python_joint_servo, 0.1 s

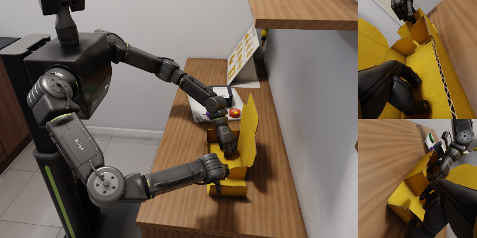R joints 46 38 -54 79 86 -59 -76, 562 -155 51, 29 2 -96, -3 100 1, 28, tips 13 11 90, 13 67 92, 5 37 62, -8 34 56, -18 33 50. L joints 56 27 -75 70 78 -42 -33, 581 66 15, 8 0 -100, -43 90 -3, 35, tips 12 -15 104, 18 -63 106, 4 -61 105, -11 -61 102, -23 -62 91. Torso joints 752. Base. Camera 526 -858 801, -12 82 -56, 99 13 -2
right.servo_j([0.806, 0.664, -0.947, 1.377, 1.506, -1.032, -1.320])
right.gripper.move(0.028)
right.move_thumb(0.013, 0.011, 0.090)
right.move_index(0.013, 0.067, 0.092)
right.move_middle(0.005, 0.037, 0.062)
right.move_ring(-0.008, 0.034, 0.056)
right.move_little(-0.018, 0.033, 0.050)
left.servo_j([0.972, 0.480, -1.301, 1.230, 1.367, -0.738, -0.575])
left.gripper.move(0.035)
left.move_thumb(0.012, -0.015, 0.104)
left.move_index(0.018, -0.063, 0.106)
left.move_middle(0.004, -0.061, 0.105)
left.move_ring(-0.011, -0.061, 0.102)
left.move_little(-0.023, -0.062, 0.091)
torso.move(0.752)
base.move(0.000, 0.000, 0.000)

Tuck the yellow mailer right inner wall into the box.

right.servo_j([0.811, 0.656, -0.948, 1.360, 1.509, -1.038, -1.330])
right.move_middle(0.006, 0.037, 0.062)
right.move_little(-0.018, 0.033, 0.051)
left.servo_j([0.956, 0.456, -1.310, 1.181, 1.369, -0.727, -0.601])
left.gripper.move(0.034)
left.move_thumb(0.017, -0.020, 0.105)
left.move_index(0.018, -0.071, 0.107)
torso.move(0.751)
